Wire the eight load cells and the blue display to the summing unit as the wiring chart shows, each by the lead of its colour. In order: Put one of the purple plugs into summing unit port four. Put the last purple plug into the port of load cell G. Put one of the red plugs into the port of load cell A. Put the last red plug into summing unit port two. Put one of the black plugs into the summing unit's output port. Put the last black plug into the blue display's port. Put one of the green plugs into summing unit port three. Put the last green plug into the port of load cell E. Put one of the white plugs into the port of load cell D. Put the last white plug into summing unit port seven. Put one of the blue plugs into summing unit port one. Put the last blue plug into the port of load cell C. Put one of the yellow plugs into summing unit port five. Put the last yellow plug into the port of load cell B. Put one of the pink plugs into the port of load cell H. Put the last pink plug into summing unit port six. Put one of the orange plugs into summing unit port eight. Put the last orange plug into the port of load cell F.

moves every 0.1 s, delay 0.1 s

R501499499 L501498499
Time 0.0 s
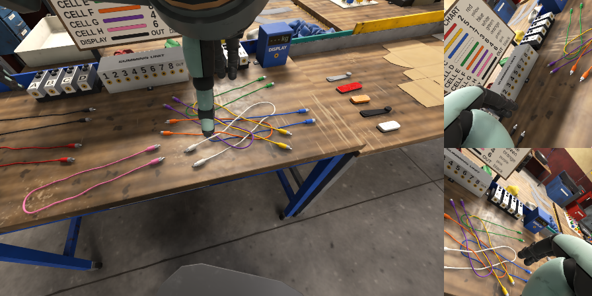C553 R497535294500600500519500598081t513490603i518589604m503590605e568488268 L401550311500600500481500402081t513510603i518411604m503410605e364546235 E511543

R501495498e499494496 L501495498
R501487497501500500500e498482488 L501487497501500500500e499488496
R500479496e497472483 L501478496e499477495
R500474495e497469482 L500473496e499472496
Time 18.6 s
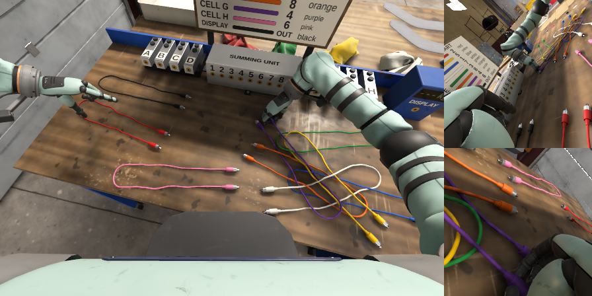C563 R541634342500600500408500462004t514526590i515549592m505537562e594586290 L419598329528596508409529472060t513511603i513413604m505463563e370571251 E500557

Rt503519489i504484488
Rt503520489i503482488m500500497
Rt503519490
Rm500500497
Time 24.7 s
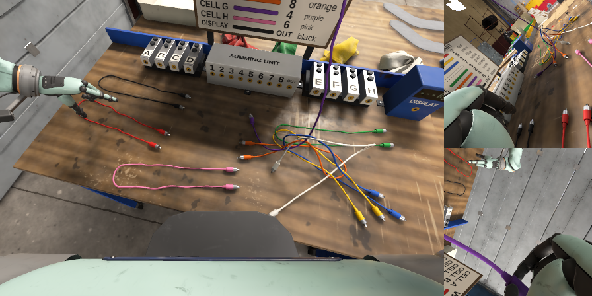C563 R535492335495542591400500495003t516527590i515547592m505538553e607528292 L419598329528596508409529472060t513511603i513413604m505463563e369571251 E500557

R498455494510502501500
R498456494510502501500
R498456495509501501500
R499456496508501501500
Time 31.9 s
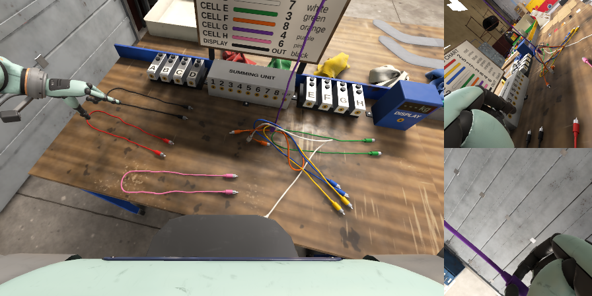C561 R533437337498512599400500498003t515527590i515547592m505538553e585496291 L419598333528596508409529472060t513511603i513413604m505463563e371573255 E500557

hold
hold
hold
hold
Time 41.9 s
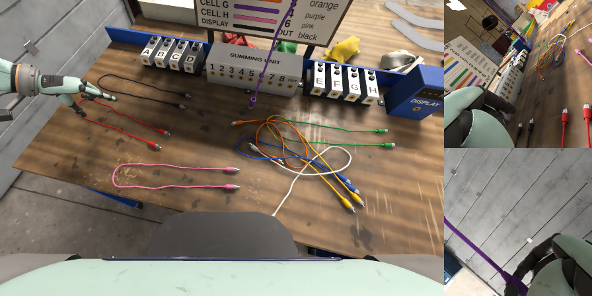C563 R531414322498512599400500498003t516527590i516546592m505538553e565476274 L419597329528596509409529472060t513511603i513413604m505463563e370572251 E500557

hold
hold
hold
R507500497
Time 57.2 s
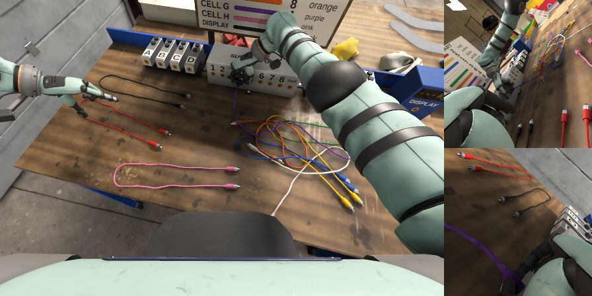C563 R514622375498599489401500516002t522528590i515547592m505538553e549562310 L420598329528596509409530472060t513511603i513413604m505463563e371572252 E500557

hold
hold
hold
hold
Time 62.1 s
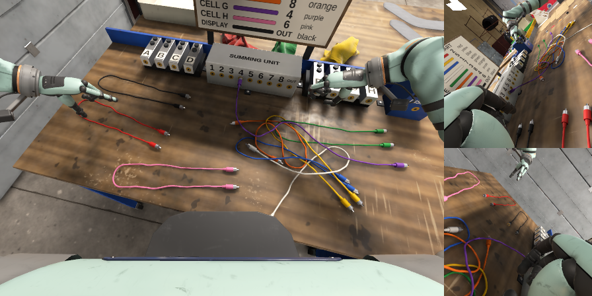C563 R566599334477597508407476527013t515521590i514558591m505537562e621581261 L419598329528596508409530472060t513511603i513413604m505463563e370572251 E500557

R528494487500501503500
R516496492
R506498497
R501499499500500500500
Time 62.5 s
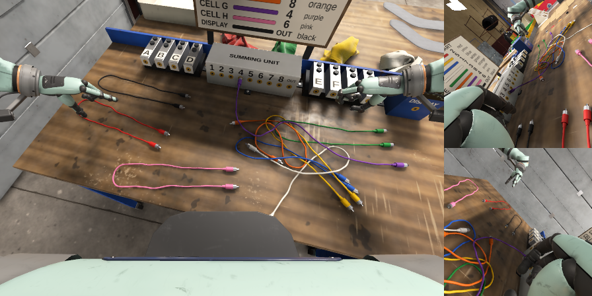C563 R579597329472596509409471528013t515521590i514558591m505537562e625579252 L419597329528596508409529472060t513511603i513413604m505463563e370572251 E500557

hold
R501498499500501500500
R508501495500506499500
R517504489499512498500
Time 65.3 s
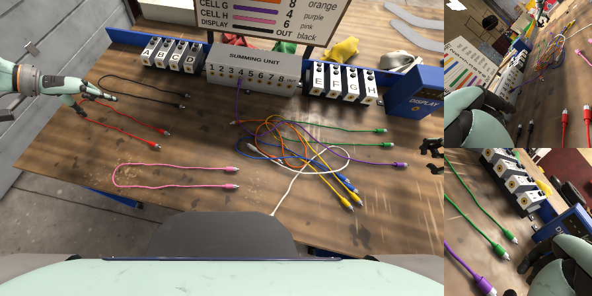C563 R632615298500600500504500600013t515521590i514558591m505537562e625573203 L419597329528596508409529472060t513511603i513413604m505463563e370572252 E500557

R495524507
R495526507500501500500
R496521504500501500500
R498516501500501500500
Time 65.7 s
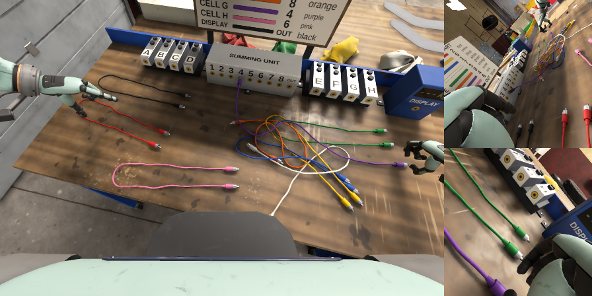C563 R630625302500600500505500600013t515521590i514558591m505537562e624579206 L419597329528596508409529472060t513511603i513413604m505463563e370572252 E500557

R499513500
R500512499
R500507499
hold
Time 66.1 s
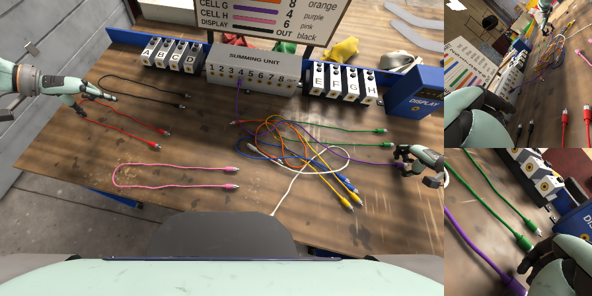C563 R630632302500600500506500600013t515521590i514558591m505537562e622583207 L419597329528596508409529472060t513511603i513413604m505463563e370572252 E500557

hold
Rt500502500i500498500
Rt500505500i500495500
hold
Ri501495500
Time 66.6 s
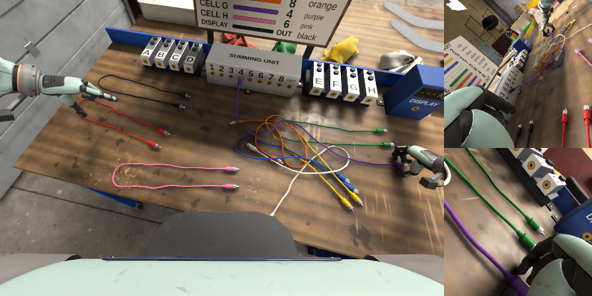C563 R630633302500600500506500600011t515523590i514556591m505537562e622584207 L419597329528596508409529472060t513511603i513413604m505463563e370572252 E500557

Ri501495500
Ri501495500
Rt500501500i500495500
Rt500498500i499500500
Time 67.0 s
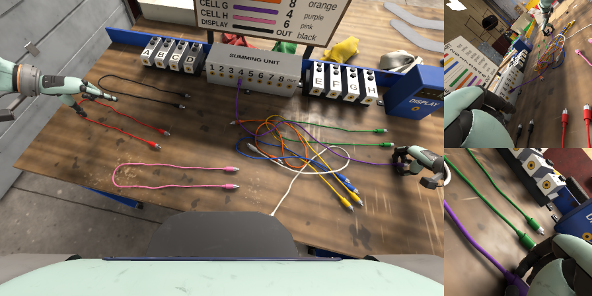C563 R630633302500600500506500600005t515526590i515551592m505537562e622584207 L419597329528596508409529472060t513511603i513413604m505463563e370572252 E500557

Rt500506497i501494496m500500499
Rt502514492i503487491m500500497
Rt502520489i504483488
Rm500500497
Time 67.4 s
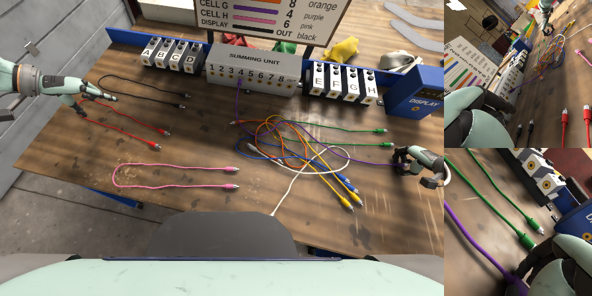C563 R630633302500600500506500600003t515527589i515549591m505537561e622584207 L419597329528596508409529472060t513511603i513413604m505463563e370572252 E500557

Rt502519489i504482488m500500497
Rt502519489
Rm500500497
Rt502519489i504481487
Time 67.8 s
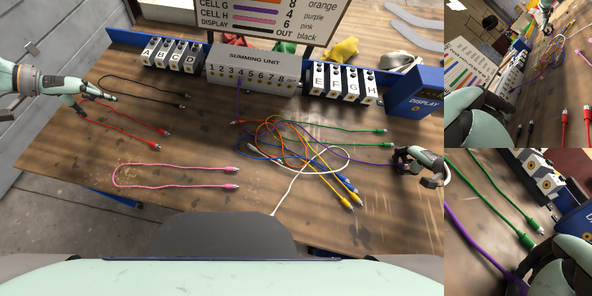C563 R630633302500600500506500600002t515528590i515548591m505537558e622584207 L419597329528596508409529472060t513511603i513413604m505463563e370572252 E500557

hold
R500492499m500500498
R500483499e502495499
R497474501500497500500e506489500
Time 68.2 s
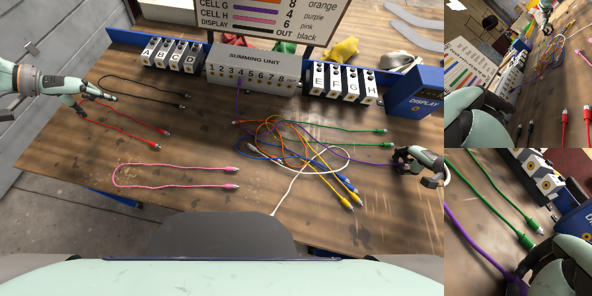C563 R630632302500600500506500600002t515528590i516548592m505537556e622583207 L419597329528596508409529472060t513511603i513413604m505463563e370572252 E500557

R494468503500493500500m500501498
R489474509500486500500
R483485516500477500500
R479492520500473501500
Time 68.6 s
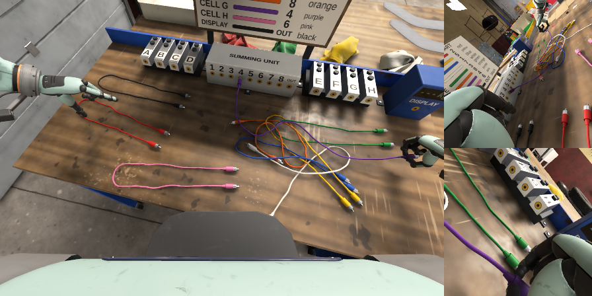C563 R627621305500600500494500600002t515528590i516548592m505538553e626577209 L419597329528596508409529472060t513511603i513413604m505463563e370572252 E500557

R478494520500472501500
R478494519500471500500e504503532
R478493519501471500500e502504534
R478493519501471501500e502502537
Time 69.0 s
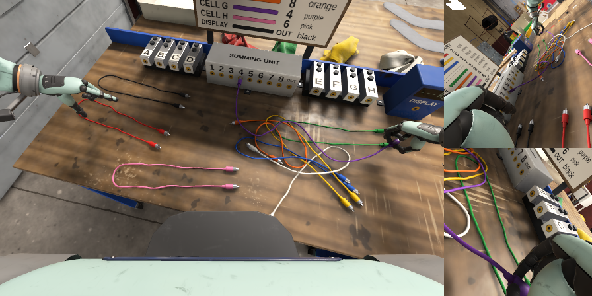C563 R617618313501600499453501588002t515528590i516548592m505538553e629575222 L419598329528596508409529472060t513511603i513413604m505463563e370572252 E500557

R478493520500472501500e501500539
R478493520500472500500e498502541
R478493520500472500500
R478495520500472501500
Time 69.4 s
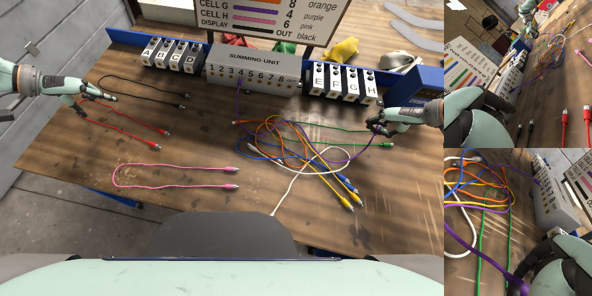C563 R608616323500600500420500560002t515528590i516548592m505538553e629576238 L419597329528596508409529472060t513511603i513413604m505463563e370572252 E500557

R479496521500473500500
R487501520501481500500
R495508518501491500500
R500508511500497500500
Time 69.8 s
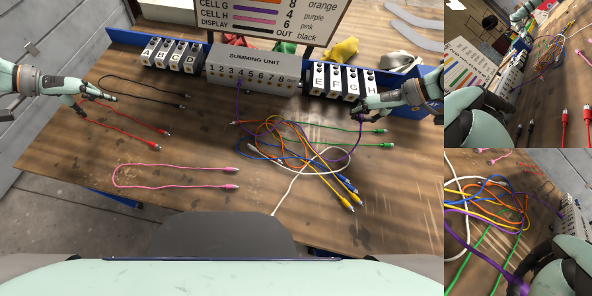C563 R600616332500600500404500526002t515528590i516548592m505538553e625577256 L419598329528596508409529472060t513511603i513413604m505463563e370572251 E500557

R501503504
hold
hold
hold
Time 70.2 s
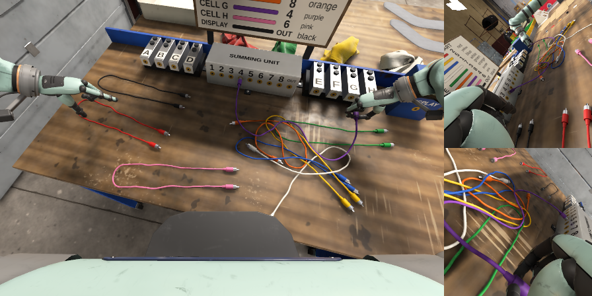C563 R600618335500600500403500524002t515528590i516548592m505538553e623578260 L419597329528596508409529472060t513511603i513413604m505463563e370572251 E500557

hold
hold
hold
hold
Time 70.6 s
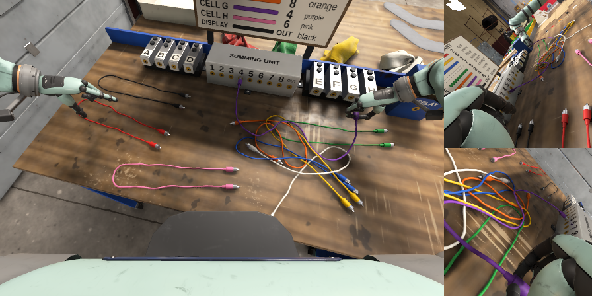C563 R600618335500600500403500524002t515528590i516548592m505538553e623578260 L419597329528596508409529472060t513511603i513413604m505463563e370572251 E500557

hold
hold
hold
hold
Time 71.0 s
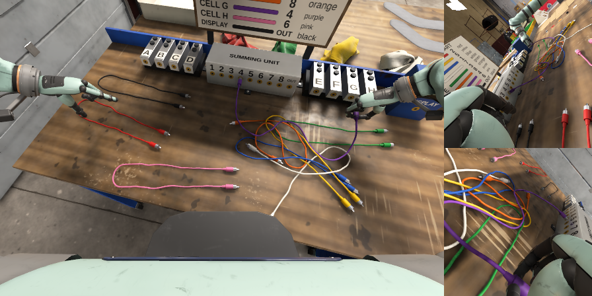C563 R600618335500600500403500524002t514528590i516548592m505538553e623578260 L419597329528596508409529472060t513511603i513413604m505463563e370572251 E500557

hold
hold
R503503509498500500500
R506507520496500501500
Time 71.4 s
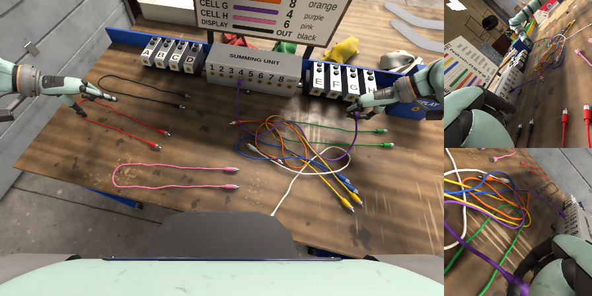C563 R600618335500600500403500524002t514528590i516548592m505538553e623578260 L419597329528596508409529472060t513511603i513413604m505463563e370572251 E500557

R507507525495500501500
R506506524495500501500
R505503519
R504500514
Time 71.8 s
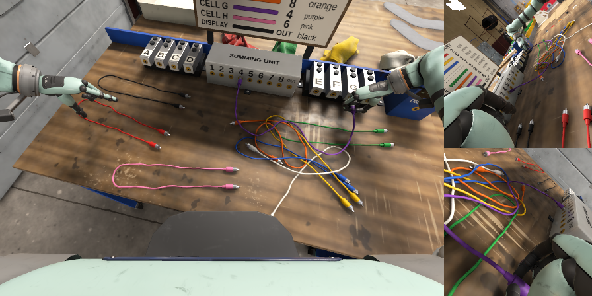C563 R602622345497600492403499524002t515528590i516548592m505538553e616577274 L419598329528596508409529472060t513511603i513413604m505463563e370572251 E500557

R503498510
R502498508
R503498509
R504498511t503519489i504481485
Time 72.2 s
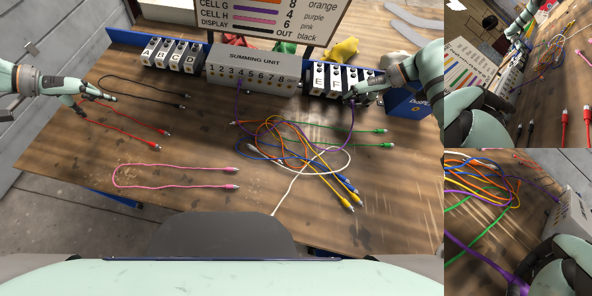C563 R604622350498600492403500524002t515528590i516548592m505538553e612576281 L419597329528596509409529472060t513511603i513413604m505463563e370572251 E500557

R503498509
hold
R502499503500500500500
hold
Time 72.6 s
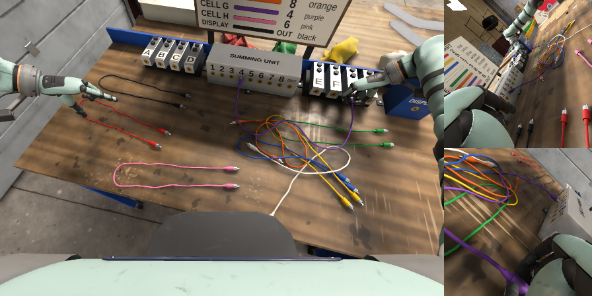C563 R605622353498600492403500523002t517529590i516548592m505538553e610574286 L419598329528596509409530472060t513511603i513413604m505463563e370573252 E500557

hold
hold
hold
hold
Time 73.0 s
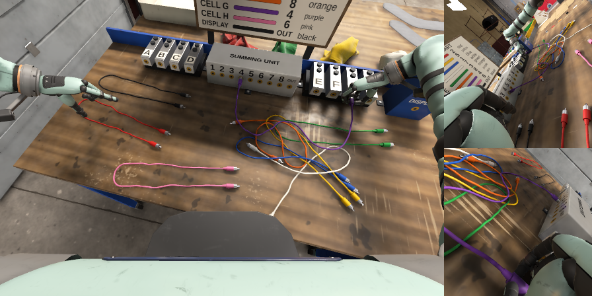C563 R605622353498600492403500523002t517529590i516548592m505538553e609574286 L419598329528596509409530472060t513511603i513413604m505463563e370573252 E500557

hold
hold
hold
hold
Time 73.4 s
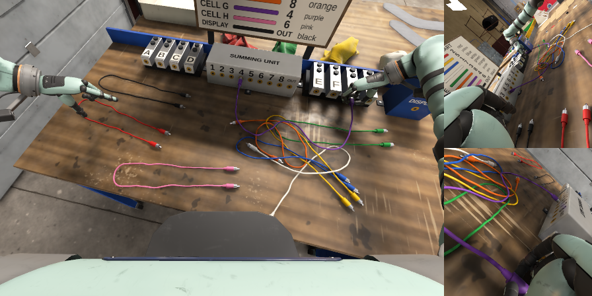C563 R605622353498600492403500523002t517529590i516548592m505538553e609574286 L419598329528596509409530472060t513511603i513413604m505463563e370573252 E500557

hold
R502499499
R501499496
R500499496
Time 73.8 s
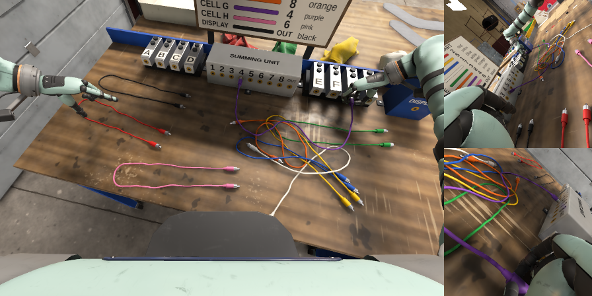C563 R605622353498600492403500523002t517529590i516548592m505538553e610575285 L419598329528596509409530472060t513511603i513413604m505463563e370572252 E500557

hold
hold
hold
hold
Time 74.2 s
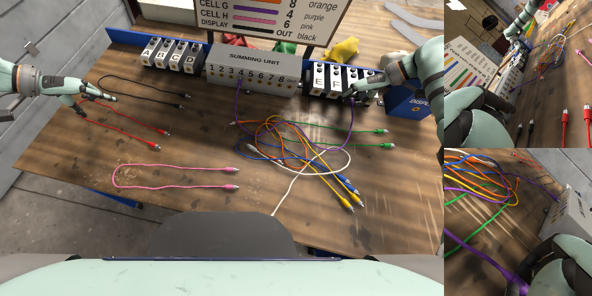C563 R604622352498600492403500523002t516529590i516548592m505538553e610575282 L419597329528596508409529472060t513511603i513413604m505463563e370572251 E500557

hold
Rt501516491i504482487
Rt500507497i501492496
Rt500499500i500500501
Ri500501500
Rt500498500i500502500
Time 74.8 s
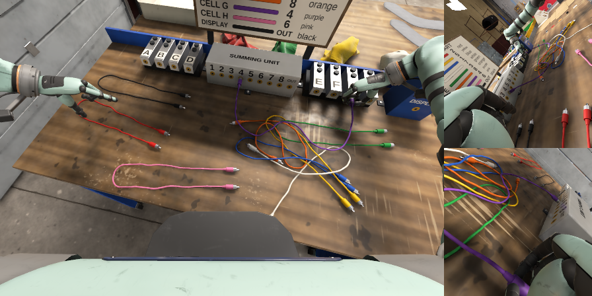C563 R604622352498600492403500523003t515528590i515549592m505538553e611575282 L419597329528596508409529472060t513511603i513413604m505463563e370572251 E500557

Rt500498500i500502499
Rt500495501i500504499
Rt500495500i500505499m500499504
Rt500498500m500498506
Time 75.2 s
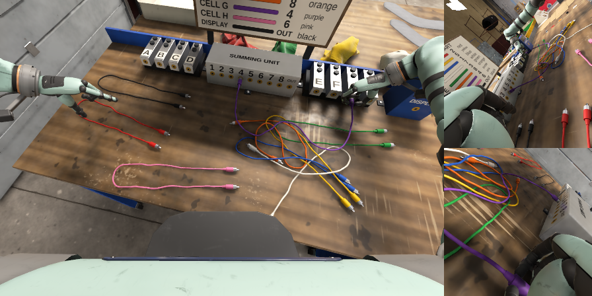C563 R604622351498600492403500523007t515525590i515552592m505538553e610575282 L419597329528596508409529472060t513511603i513413604m505463563e370572251 E500557

Ri500501500m500498506
R500497499m500500505
R500490496t500501500m500500504
R499481492t499498500i499502500
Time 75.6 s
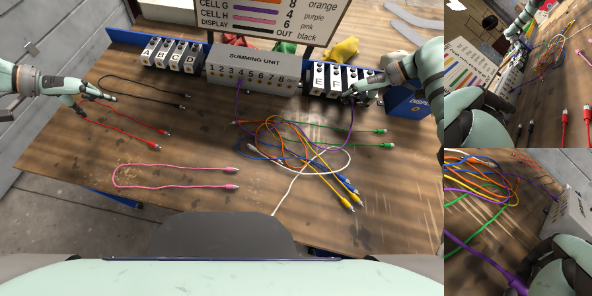C563 R604622351498600492403500523010t515523590i515555592m505536559e610575283 L419597329528596508409529472060t513511603i513413604m505463563e370572251 E500557

R496476483502500500500i499503500m500500502
R494475474505500499500
R494479473506500499500
R495485477505500500500
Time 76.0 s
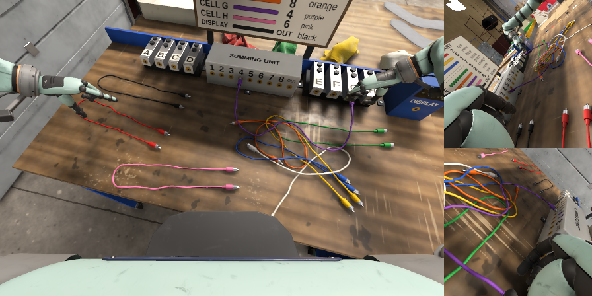C563 R603613345500600496403501524012t514522590i514557592m505536562e619574272 L419597329528596508409529472060t513511603i513413604m505463563e370572251 E500557

R496492486
hold
hold
R500498500
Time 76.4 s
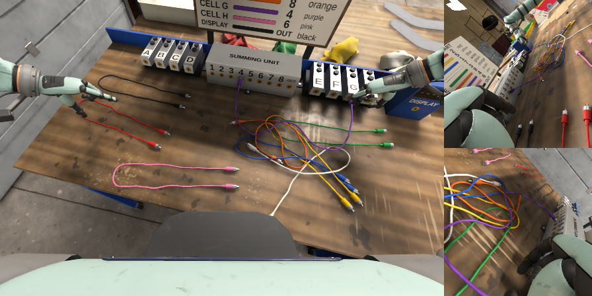C563 R601610339500600500403500524013t514522590i514558592m505536562e623574265 L419597329528596508409529472060t513511603i513413604m505463563e370572251 E500557

hold
R500498498 B500505494
B500516483
B500528469
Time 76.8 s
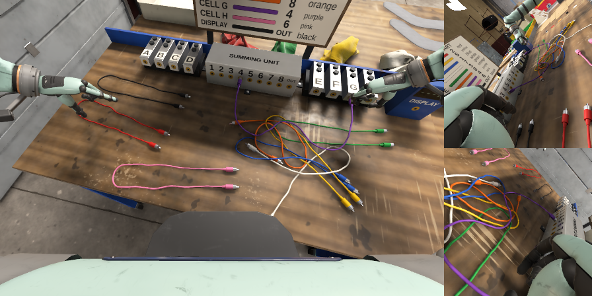C563 R601610339500600500403500524013t514522590i514558592m505536562e622574265 L419597329528596508409529472060t513511603i513413604m505463563e369572251 E500557

B501539456
B502549446
B502557437
B502561432
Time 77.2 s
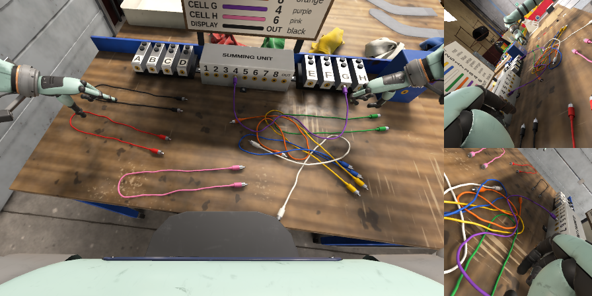C563 R600610339500600500403500524013t514522590i514558592m505536562e622574265 L418597329528596509409529472060t513511603i513413604m505463563e368572251 E500557

B503563430
B503562431
B502558435
B502551443
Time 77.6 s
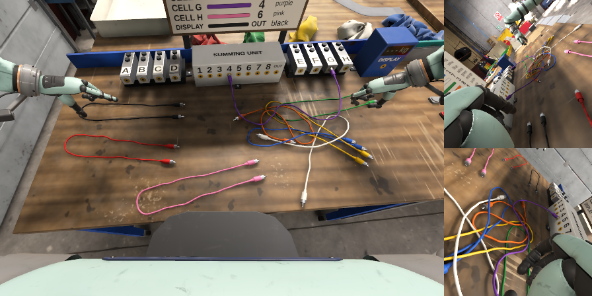C563 R601609340500600500403500524013t514522590i514558592m505536562e623574265 L419597329528596509409529472060t513511603i513413604m505463563e370572252 E500557

B501542454
B500531465
B500519479
hold
